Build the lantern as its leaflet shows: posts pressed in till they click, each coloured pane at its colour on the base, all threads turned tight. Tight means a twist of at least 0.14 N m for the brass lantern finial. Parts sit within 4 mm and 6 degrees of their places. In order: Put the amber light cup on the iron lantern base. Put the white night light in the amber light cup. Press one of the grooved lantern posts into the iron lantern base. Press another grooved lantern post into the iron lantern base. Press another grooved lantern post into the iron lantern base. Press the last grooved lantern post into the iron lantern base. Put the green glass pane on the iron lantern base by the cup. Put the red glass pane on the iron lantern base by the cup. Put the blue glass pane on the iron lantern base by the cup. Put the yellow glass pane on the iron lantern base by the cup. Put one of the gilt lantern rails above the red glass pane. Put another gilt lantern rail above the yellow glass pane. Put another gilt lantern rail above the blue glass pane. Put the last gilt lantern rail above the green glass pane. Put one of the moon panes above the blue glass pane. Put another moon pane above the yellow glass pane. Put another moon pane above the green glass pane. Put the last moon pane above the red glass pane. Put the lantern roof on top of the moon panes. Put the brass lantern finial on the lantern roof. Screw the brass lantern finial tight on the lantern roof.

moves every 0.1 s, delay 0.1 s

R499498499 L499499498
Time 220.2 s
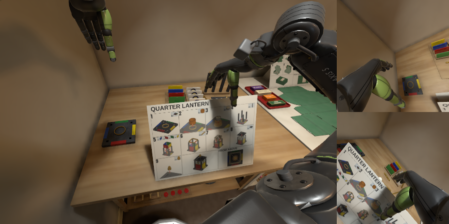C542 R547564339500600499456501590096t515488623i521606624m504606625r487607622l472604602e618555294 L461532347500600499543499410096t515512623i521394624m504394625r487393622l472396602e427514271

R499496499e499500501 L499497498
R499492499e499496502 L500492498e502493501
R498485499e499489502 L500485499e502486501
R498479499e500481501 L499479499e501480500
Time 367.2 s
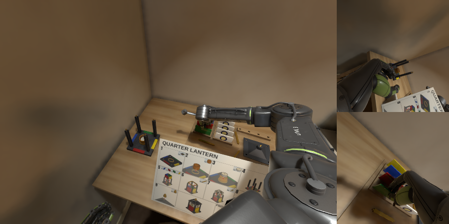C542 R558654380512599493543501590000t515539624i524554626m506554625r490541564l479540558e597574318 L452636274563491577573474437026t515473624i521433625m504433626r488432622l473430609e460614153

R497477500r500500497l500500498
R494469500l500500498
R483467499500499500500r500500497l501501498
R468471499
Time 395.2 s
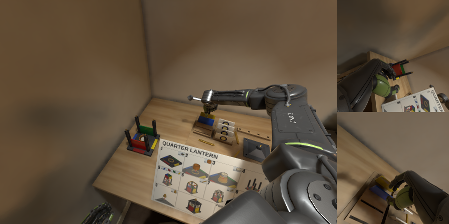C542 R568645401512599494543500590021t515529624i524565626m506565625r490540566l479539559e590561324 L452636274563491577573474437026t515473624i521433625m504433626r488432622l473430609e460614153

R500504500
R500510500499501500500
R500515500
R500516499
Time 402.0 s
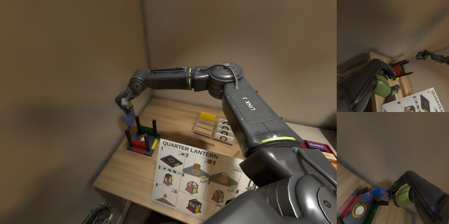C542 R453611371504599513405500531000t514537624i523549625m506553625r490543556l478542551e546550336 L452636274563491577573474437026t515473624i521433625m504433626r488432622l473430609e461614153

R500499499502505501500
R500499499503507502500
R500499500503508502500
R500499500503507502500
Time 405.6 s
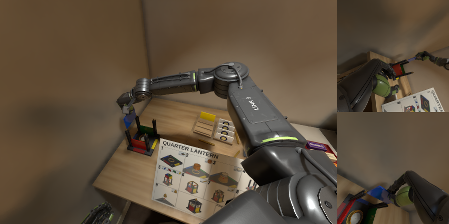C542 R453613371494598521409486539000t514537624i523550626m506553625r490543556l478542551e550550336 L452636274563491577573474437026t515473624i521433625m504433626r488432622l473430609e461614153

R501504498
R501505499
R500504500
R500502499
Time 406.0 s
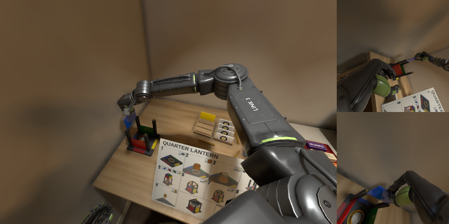C542 R453615371494598521409486539000t514537624i523550626m506553625r490543556l478542551e550551336 L452636274563491577573474437026t515473624i521433625m504433626r488432622l473430609e461614153

hold
hold
hold
hold
R500507499
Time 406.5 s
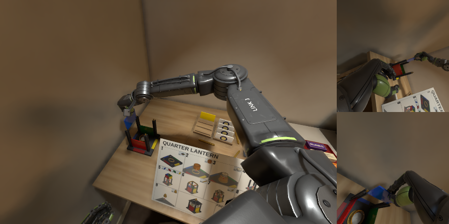C542 R453615371494598521409486539000t514537624i523550626m506553625r490543556l478542551e550551336 L452636274563491577573474437026t515473624i521433625m504433626r488432622l473430609e461614153

R500516500
R500525500
R501531499
R501534499e495520500
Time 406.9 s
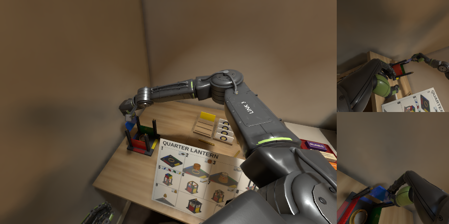C542 R453624371494598521409486539000t515537624i523550626m506553625r490543556l478542551e549556336 L452636274563491577573474437026t515473624i521433625m504433626r488432622l473430609e461614153

R500535499e495520499
R500535499e495522498
R501535499e493523498
R500528500
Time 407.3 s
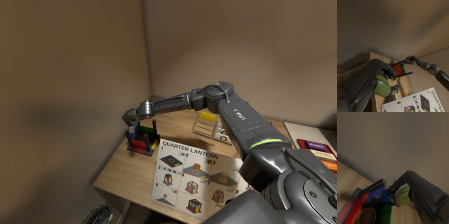C542 R453641371494598521409486539000t515537624i523550626m506553625r490543556l478542551e547566336 L452636274563491577573474437026t515473624i521433625m504433626r488432622l473430609e461614153

R501523499
R501515499
R501510499
R500505499
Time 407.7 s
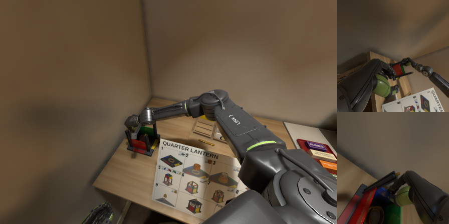C542 R453650371494598521409486539000t515537624i523550626m506553625r490543556l478542551e545573335 L452636274563491577573474437026t515473624i521433625m504433626r488432622l473430609e461614153

hold
hold
Rt503516495m499493497
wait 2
Rt502508497i500498499m500496498
Rt500500499i500501500m501500500
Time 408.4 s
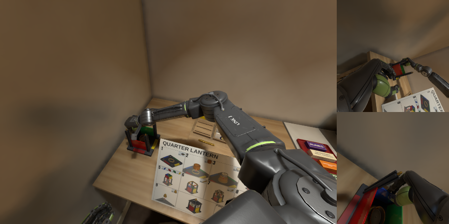C542 R452651371494597521409486539000t514538624i523550626m506553625r490543556l478542551e544574335 L452636274563491577573474437026t515473624i521433625m504433626r488432622l473430609e461614153

Rt500498500i500503501m500502500
Rt500496500i501508502m500505500
Rt501491500i500515500m500511500r500499502l500499501
Rt501490500i500515500r500496504l501498505
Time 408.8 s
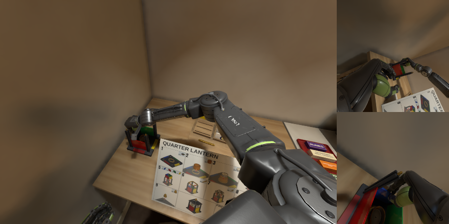C542 R453651371494598521409486539002t514535624i523551626m506554625r490543556l478542551e544574335 L452636274563491577573474437026t515473624i521433625m504433626r488432622l473430609e461614153

Rt501496500i500509498r500499505l500499504
Rr500499503l501498504
Ri500500499r500501505l500499504
Rl501499504
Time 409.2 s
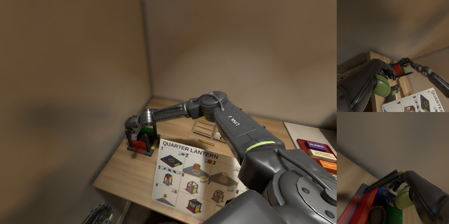C542 R453651371494598521409486539022t515528624i524565626m506564625r490541560l478540555e544574335 L452636274563491577573474437026t515473624i521433625m504433626r488432622l473430609e461614153

R500494500
R500487500r500500502
R501477499l500500501
R501467499r500499501
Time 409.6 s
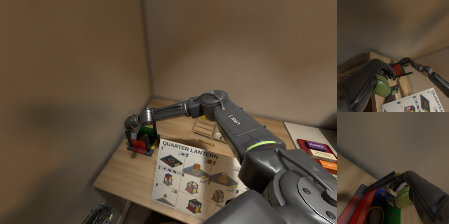C542 R453649371494598521409486539021t515528624i523565625m506564625r490541564l479539559e545572335 L452636274563491577573474437026t515473624i521433625m504433626r488432622l473430609e461614153

R500459499r500499501e507471503
R500452499e505467503
R506452501500501500500e511469501
R514458503499505501500e516474500
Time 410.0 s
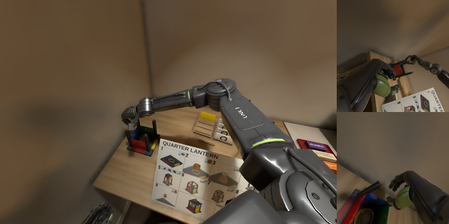C542 R453632371494597522409486539021t515528624i523565625m506564625r490540566l478539559e548561336 L452636274563491577573474437026t515473624i521433625m504433626r488432622l473430609e461614153

R525473508498510501500e523486499
R538491513497514501500e530497498
R545502515497517501500
R546505516498518501500
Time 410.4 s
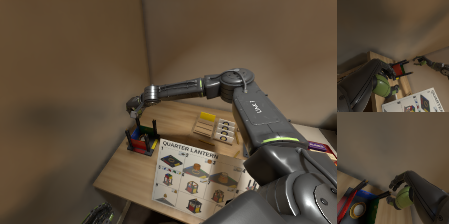C542 R463620375495598520415485551021t515528624i523565625m506564625r490540566l479539559e558554336 L452636274563491577573474437026t515473624i521433625m504433626r488432622l473430609e461614153

R545505516498517501500
R546506516497517501500
R545506515497517501500e525502493
R545505515498518501500e525501492
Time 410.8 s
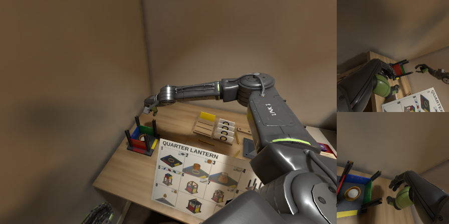C542 R484623382498599517432486572021t515528624i523565625m506564625r490540566l479539559e572557333 L452636274563491577573474437026t515473624i521433625m504433626r488432622l473430609e460614153

R545504516498518501500e524502491
R546505516497518501500e523503491
R545505516498517501500e520502491
R545505515498517501500
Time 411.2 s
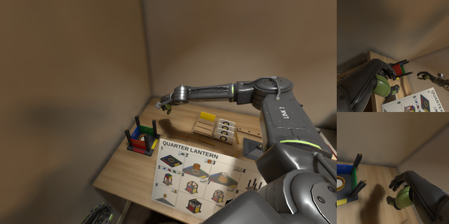C542 R504626388500599513455488588021t515528624i523565625m506564625r490540566l479539559e582558329 L452636274563491577573474437026t515473624i521433625m504433626r488432622l473430609e460614153

R545506515497518501500
R545505516497518501500
R545505516498517501500
R545505516498517501500e511499494
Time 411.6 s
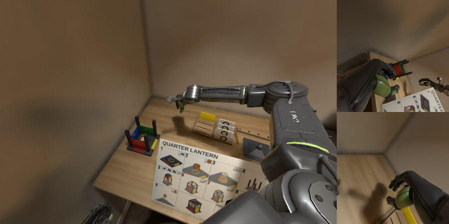C542 R524628395501600509480491598021t515528624i523565625m506564625r490540566l479539559e590560325 L452636274563491577573474437026t515473624i521433625m504433626r488432622l473430609e460614153

R544505515498517501500
R545504516498518501500
R545505516497518501500
R545505515497518501500
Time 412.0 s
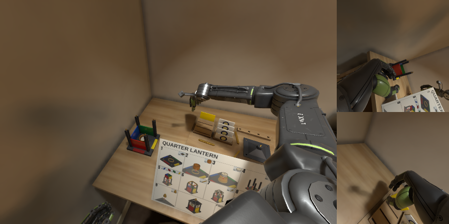C542 R545631402501600506507494600021t515528624i523565625m506564625r490540566l479539559e594560322 L452636274563491577573474437026t515473624i521433625m504433626r488432622l473430609e460614153

R544506515498517500500
R543508515498516500500e497501502
R536513513498514501500
R526519510499510501500
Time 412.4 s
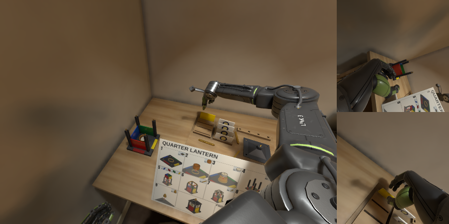C542 R562634408501600502530498595021t515528624i523565625m506564625r490540566l479539559e594561322 L452636274563491577573474437026t515473624i521433625m504433626r488432622l473430609e460614153

R515523504500506500500
R506518501500503499500
R501511500
hold
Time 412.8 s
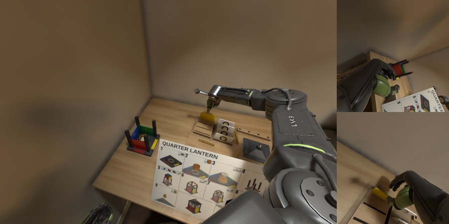C542 R572643411500600500542500591021t515528624i523565625m506564625r490540566l479539559e591565323 L452636274563491577573474437026t515473624i521433625m504433626r488432622l473430609e460614153

hold
hold
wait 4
R498499500
hold
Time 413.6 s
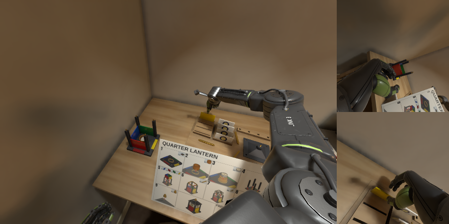C542 R573645411500600500543500590021t515528624i523565625m506564625r490540566l479539559e590566324 L452636274563491577573474437026t515473624i521433625m504433626r488432622l473430609e460614153

R498499499
hold
hold
R501504499
R501510499501500500500
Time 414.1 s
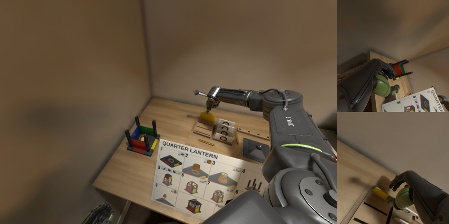C542 R572645411500600500543500590021t515528624i523565625m506564625r490540566l479539559e590566324 L452636274563491577573474437026t515473624i521433625m504433626r488432622l473430609e460614153

R501514499
R500516499
R500514499
R499510499
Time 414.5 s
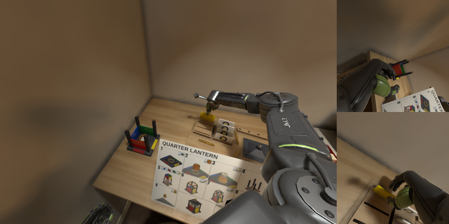C542 R573651411500600500543500590021t515528624i523565625m506564625r490540566l479539559e589569324 L452636274563491577573474437026t515473624i521433625m504433626r488432622l473430609e460614153

R499505499
hold
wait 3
Rt500505500i500496500m500495500
hold
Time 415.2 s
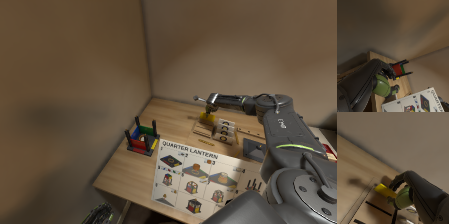C542 R573655411500600500543500590021t515528624i523565625m506564625r490540566l479539559e588571325 L452636274563491577573474437026t515473624i521433625m504433626r488432622l473430609e460614153

Ri500496500m500495500
Rt500504500i500496500m500495500
Rt500504500i500496500m500495500
Rt500504500i500496500m500495500
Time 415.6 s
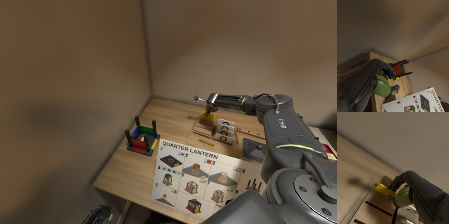C542 R573655411500600500543500590011t515534624i523561625m506559626r490540566l479539559e588571325 L452636274563491577573474437026t515473624i521433625m504433626r488432622l473430609e460614153

Rt500504500i500495500m500494500
Rt500504500i500495500
Rt500499500i500495500m500499499
Rt500502500i500498500m500498499
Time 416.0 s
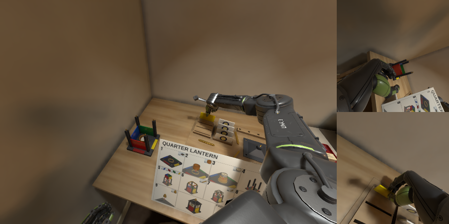C542 R573655411500600500543500590002t515537625i524555625m506553626r490540566l479539559e588571325 L452636274563491577573474437026t515473624i521433625m504433626r488432622l473430609e460614153

Rt500507498i500499499m500495498r500500499l500500499
Rt501514495i499497498m499493497r500500497l501500497
Rt501516494i499495497m499492496
Rr500500497
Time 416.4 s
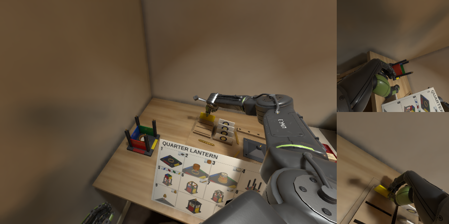C542 R573655411500600500543500590001t515537625i524554625m507553626r490540565l478539559e588571325 L452636274563491577573474437026t515473624i521433625m504433626r488432622l473430609e460614153

R499494499i499494498m500491496r500500497l501501497
R499485499
R497475498500499501500r500500497
R492468495500497501500r500500497l500500498e512483495
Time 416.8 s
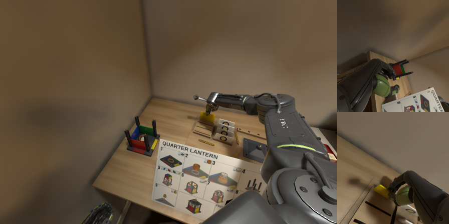C542 R573652411500600500543499590000t515539624i524553625m507553626r490540561l479540555e589569324 L452636274563491577573474437026t515473624i521433625m504433626r488432622l473430609e460614153

R484468490500492500500
R473476484500486499500
R466482481500483500500r500501498l500501498
R464484481500481500500
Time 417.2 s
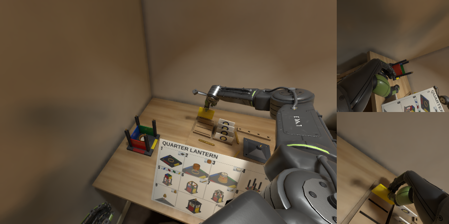C542 R566640407500600501531499595000t516539624i524553625m508552626r490540558l479540553e594563321 L452636274563491577573474437026t515473624i521433625m504433626r488432622l473430609e460614153

R464485481500481500500
R464486481500482500500t501514495r499501499l500501499
R464485480500482500500e503492499
R464485480500481500500
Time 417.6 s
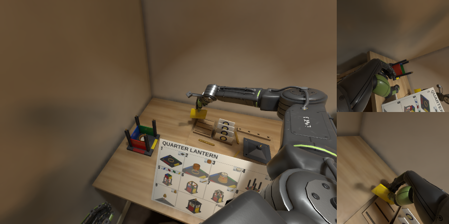C542 R552635400500600501507499600000t516539624i524553625m508552626r491541557l479541551e597561319 L452636274563491577573474437026t515473624i521433625m504433626r488432622l473430609e460614153

R465485481500481500500r500502499
R465485480499482500500
R464485480499482500500
R464485480500481500500
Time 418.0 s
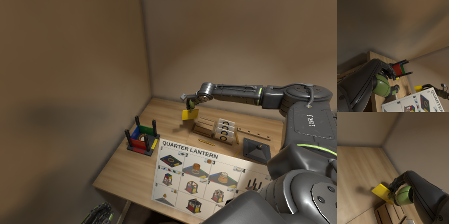C542 R535628391500600501476499597000t516539624i524553625m508552626r490543556l478542551e598558319 L452636274563491577573474437026t515473624i521433625m504433626r488432622l473430609e460614153

R464485481500481501500
R464485481500482501500e491493506
R464485480500482500500
R464485480500481500500
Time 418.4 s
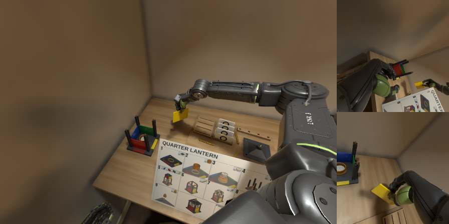C542 R519622383499600501450499586000t516539624i524553625m508552626r490543556l478542551e595557321 L452636274563491577573474437026t515473624i521433625m504433626r488432622l473430609e460614153

R464486480500481500500
R464485481500482500500
R464484481500482500500
R464484480500482500500e482492509
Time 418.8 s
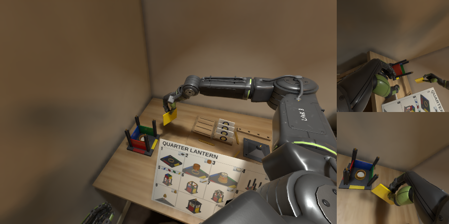C542 R504616375499600501427499569000t516539624i524553625m508552626r490543556l478542551e589555325 L452636274563491577573474437026t515473624i521433625m504433626r488432622l473430609e461614153

R465485480500482500500e480491509
R466486481500482500500
R468488482500483500500
R472492484500485500500
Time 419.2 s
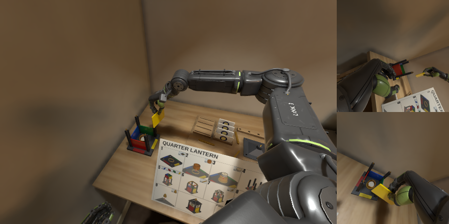C542 R488609367500600501411499546000t516539624i524553625m508552626r490543556l478542551e581551329 L452636274563491577573474437026t515473624i521433625m504433626r488432622l473430609e460614153

R480500489500490500500
R489507494500495500500
R496509497500498500500
hold
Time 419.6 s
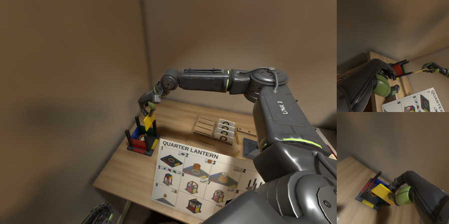C542 R479609363500600501405500531000t516539624i524553625m508552626r490543556l478542551e574552332 L452636274563491577573474437026t515473624i521433625m504433626r488432622l473430609e461614153

R500500499500500501500t502514495i498495498m498491495
hold
hold
hold
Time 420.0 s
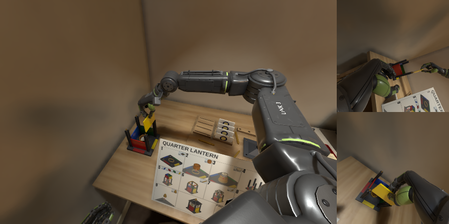C542 R479611362499600500405499531000t516539624i523554625m507552626r490543556l478542551e574553332 L452636274563491577573474437026t515473624i521433625m504433626r488432622l473430609e460614153

hold
hold
R501499499
hold
hold
